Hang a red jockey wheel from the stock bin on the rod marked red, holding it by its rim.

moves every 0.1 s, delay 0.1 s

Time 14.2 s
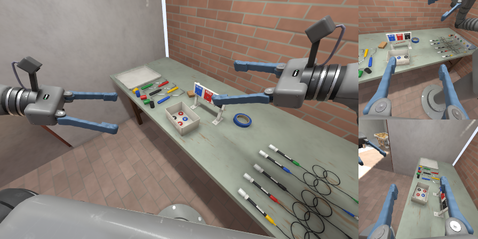C548 R532546331433536564555467577124e634580274 L451565319583546531532507405124e352579243

hold
R497506504499499498500
R493515510497498494497
R488528518494495490500
R483539526492494485485
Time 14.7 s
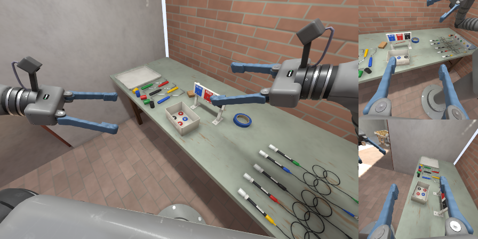C548 R530549332433540563553467578121e633580275 L451565319583546531532507405124e352579243

R480547532490492482500
R477550535489492480478
R477550536489492480500
R477550536489492480473
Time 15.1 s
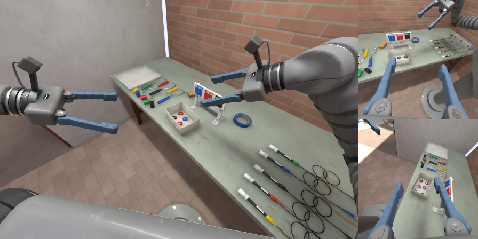C548 R524564343438559551539467586084e628576284 L451565319583546531532507405124e352579243

R477549536489492480500
R477549536489492480482
R477549537490492480500e456482539
R477549537490492480500e452482537
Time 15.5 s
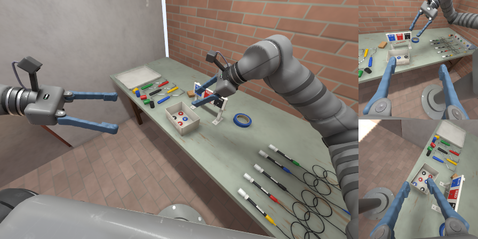C548 R516580355449578537523471593050e617570297 L451565319583546531532507405124e352578243

R477549536490491480500e447482536
R477549536490491480500
R478549535490492480500
R479550534490492480497
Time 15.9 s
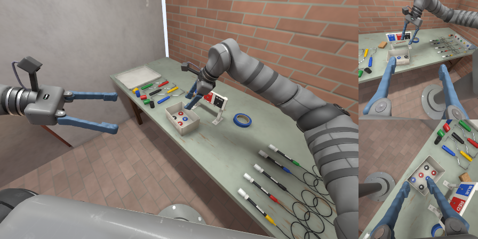C548 R508597367465591521507480598050e600564309 L451565319583546531532507405124e352578243

R480552532490492480500
R481554530490492480500
R485551525491493481500
R489544518493494484500
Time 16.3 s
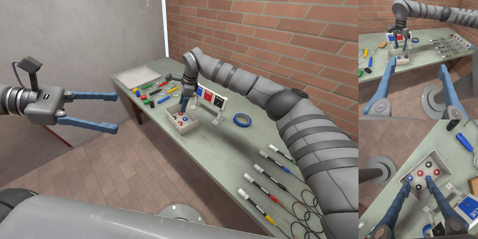C548 R502615378486599507494493600047e577558318 L451565319583546531532507405124e352578243

R494533510495495489500
R497522505497497493500
R499513502499498496500
hold
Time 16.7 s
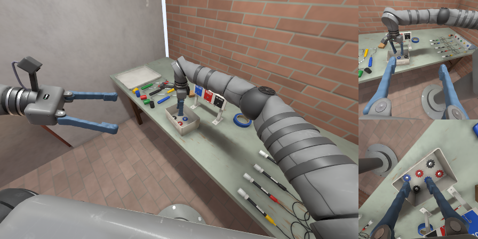C548 R500625381499600500488500599047e558558320 L451565319583546531532507405124e352579243

hold
hold
R500501499500500500493
R500508499
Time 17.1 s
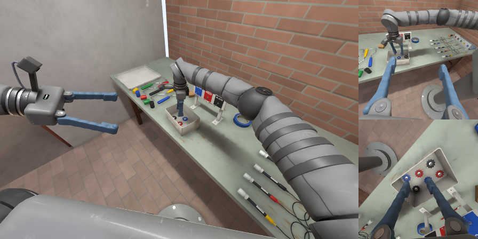C548 R500626381500600500488500599047e556558319 L451565319583546531532507405124e352579243

R500517499
R500531499
R500542500e496528497
R500550500
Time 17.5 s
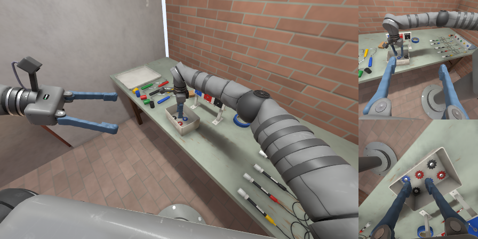C548 R500632381500600500488500599040e556561319 L451565319583546531532507405124e352579243

R500551500
R500542500
R500530500
R500517500
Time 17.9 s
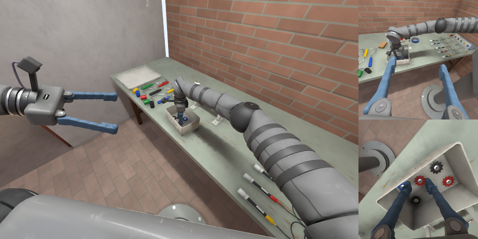C548 R500648381500600499488501599040e553571318 L451565319583546531532507405124e352579243

R500509500
hold
hold
R500501500
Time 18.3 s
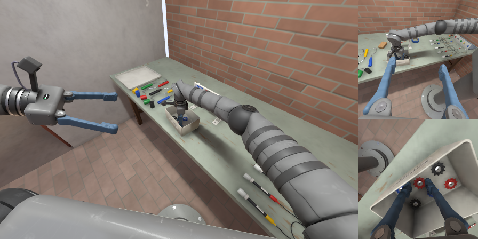C548 R500651381500600500488500599040e552573317 L451565319583546531532507405124e352579243

hold
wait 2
R500503500
R500506501
R499509501
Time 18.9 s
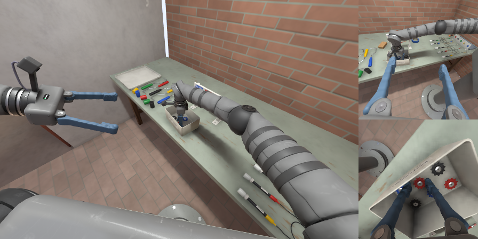C548 R500652381500600500488500599040e552573317 L451565319583546531532507405124e352579243

R499509500
R500507500
R500504500
hold
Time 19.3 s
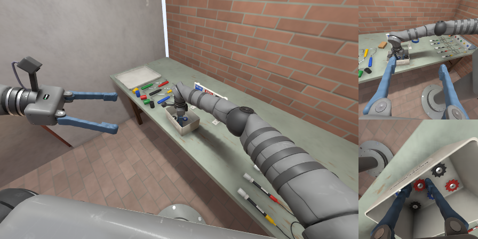C548 R500654381500600500488500599040e551575317 L451565319583546531532507405124e352579243

R500503500500501500500
hold
R500502499500500500485
hold
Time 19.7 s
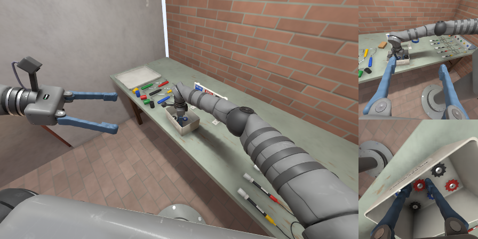C548 R500654381500600500488500599041e551575317 L451565319583546531532507405124e352579243

hold
hold
hold
R501505500
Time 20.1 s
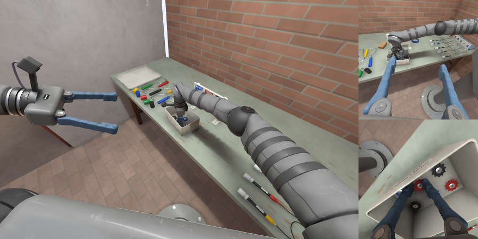C548 R499654381500600501488499599027e551574317 L451565319583546531532507405124e352579243

R501503501
R501500501
R501498502499500500490
R501499501499500500490
R500499501500500500490
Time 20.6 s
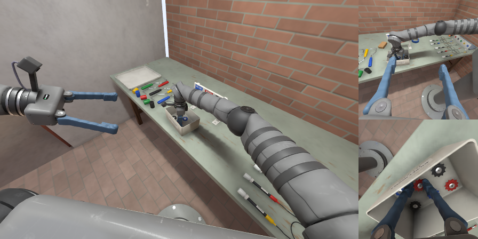C548 R500653382500600501488499599026e551574317 L451565319583546531532507405124e352579243

hold
R500500500500500500490
R501505499499500500491
R500505499499500500491
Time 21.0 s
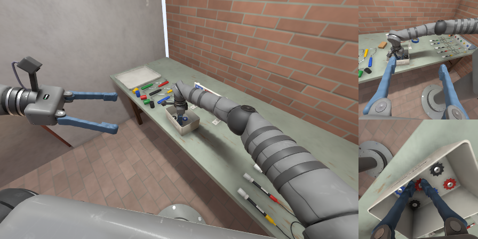C548 R499652382500600501488499599018e551573317 L451565319583546531532507405124e352579243

R500507497498500500493
R500507498498500500494
R501505500498500500495
R500504501498500500495
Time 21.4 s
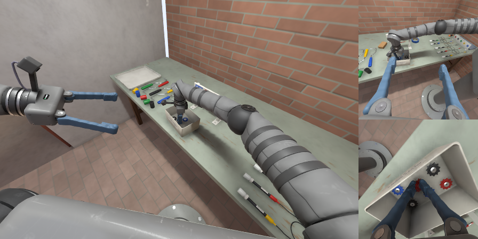C548 R499651383500600502488498599009e551573317 L451565319583546531532507405124e352579243

hold
hold
hold
hold
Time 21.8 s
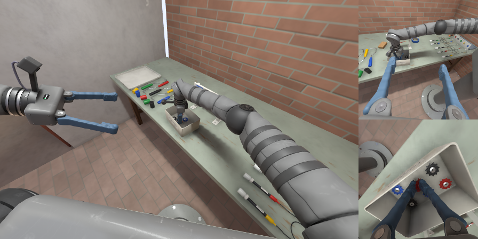C548 R499651383500600501488499599008e550572317 L451565319583546531532507405124e352579243

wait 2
R500503501
R500501502
R500499503
R500498503
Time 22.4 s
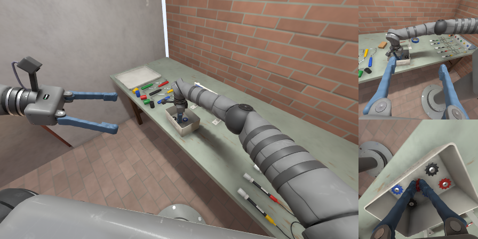C548 R499650384500600501488499599007e549572317 L451565319583546531532507405124e352579243

R500498502
R500498501500500500510
R500499500500500500505
hold
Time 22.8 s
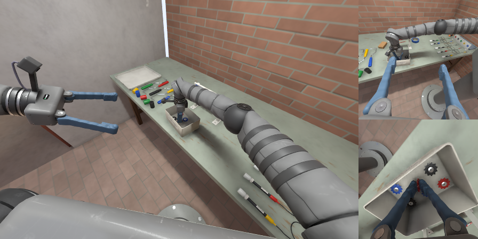C548 R499650384500600500488500599007e548572317 L451565319583546531532507405124e352579243

R500500500
hold
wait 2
R500497500
R500494500
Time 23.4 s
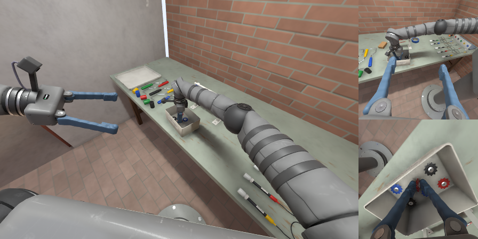C548 R499650384500600500488500599012e548571317 L451565319583546531532507405124e352579243

R500493500
hold
hold
hold
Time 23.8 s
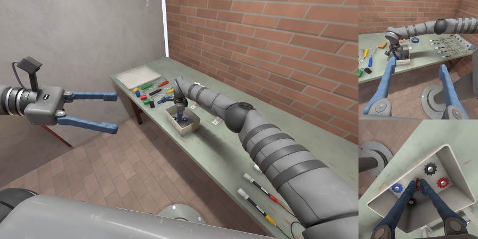C548 R499648384500600500488500599012e548570317 L451565319583546531532507405124e352579243

R500500500500500500488
hold
hold
hold
hold
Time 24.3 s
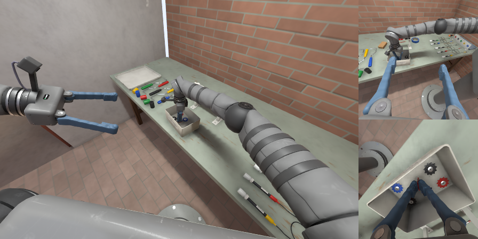C548 R499648384500600500488500599003e548570317 L451565319583546531532507405124e352579243

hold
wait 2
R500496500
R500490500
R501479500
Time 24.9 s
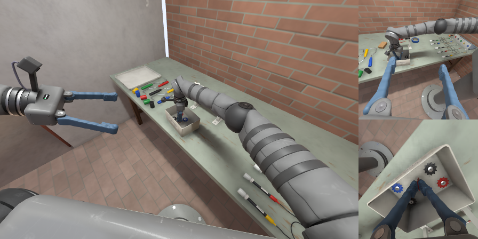C548 R499647384500600500488500599002e548570317 L451565319583546531532507405124e352579243

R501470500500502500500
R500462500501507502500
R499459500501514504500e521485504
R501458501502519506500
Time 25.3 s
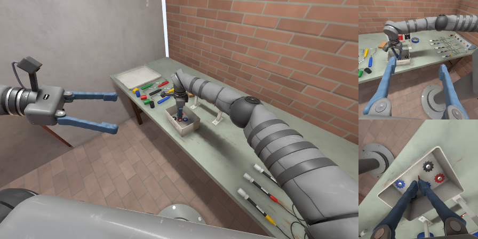C548 R499637384499600501492499600000e551566318 L451565319583546531532507405124e352579243

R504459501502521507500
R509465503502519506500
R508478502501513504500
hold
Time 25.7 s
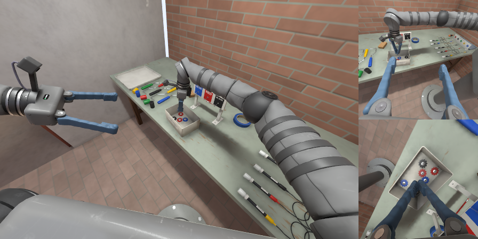C548 R501624385492600505515496599000e561561319 L451565319583546531532507405124e352579243

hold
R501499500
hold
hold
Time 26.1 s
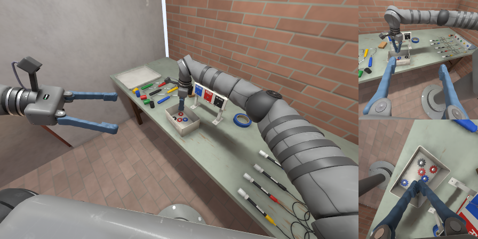C548 R502623385491599505518496598000e563561319 L451565319583546531532507405124e352579243

hold
R496504507499500500540
R492511514498500500500
R490528515497500500500
R492546511497500500500
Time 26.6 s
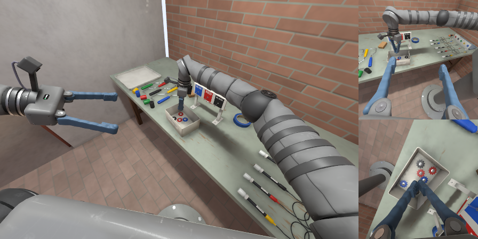C548 R500625388491600504518498598006e559561319 L451565319583546531532507405124e352579243

R496559506
R498563503
R499553501
R500539500
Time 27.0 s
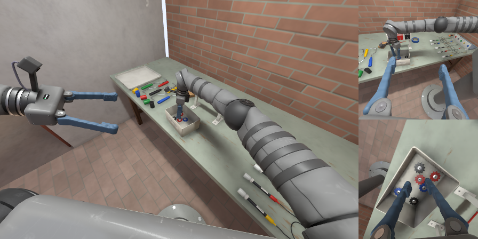C548 R499643390491600501518501598040e547568318 L451565319583546531532507405124e352579243

R500523500
R500512500
R500505501
hold
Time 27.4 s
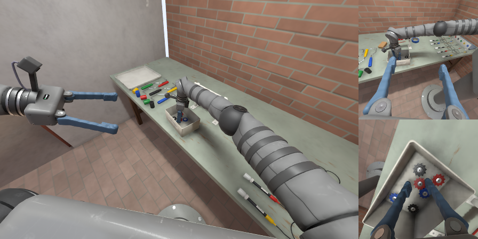C548 R499651389491600501518500598040e544573316 L451565319583546531532507405124e352579243

hold
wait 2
R500503500
R500507500
R499509500
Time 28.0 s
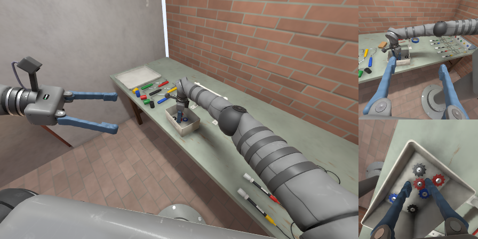C548 R499651390491600502518500598040e543573316 L451565319583546531532507405124e352579243

R499509500
R500506500
hold
R500503500
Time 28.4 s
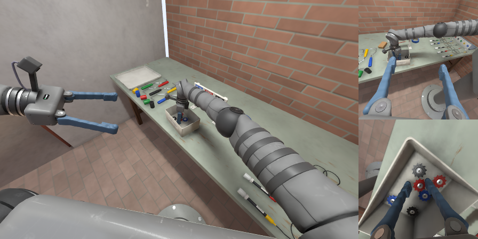C548 R499654390491600502518500598040e541574315 L451565319583546531532507405124e352579243

hold
R500503500500500500490
R500503500500500500490
R500503500500500500490
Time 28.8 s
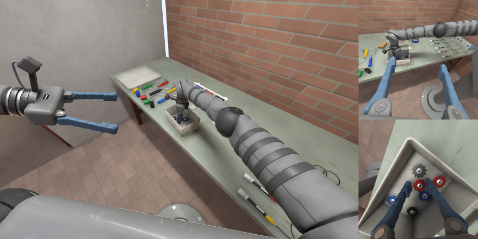C548 R499654390492600502518500598040e541574315 L451565319583546531532507405124e352579243

hold
R500503499500500500492
hold
hold
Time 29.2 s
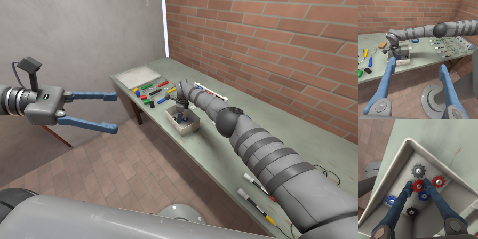C548 R499654390492600502518499598030e541574315 L451565319583546531532507405124e352579243

R500502499499500500494
hold
hold
hold
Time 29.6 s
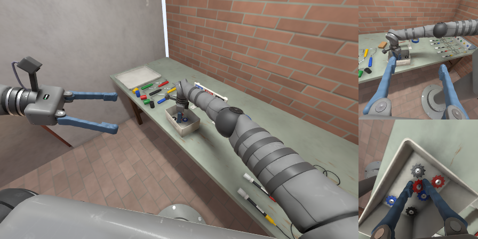C548 R499654390492600502518499598025e541574315 L451565319583546531532507405124e352579243

R500500500
R500497500500500500490
R500496501500500500490
R500497500500500500493
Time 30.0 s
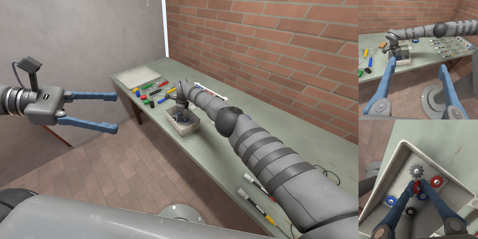C548 R499654390492600502518500598014e540573315 L451565319583546531532507405124e352579243

R500498501500500500486
R500500500
hold
hold
R501498502
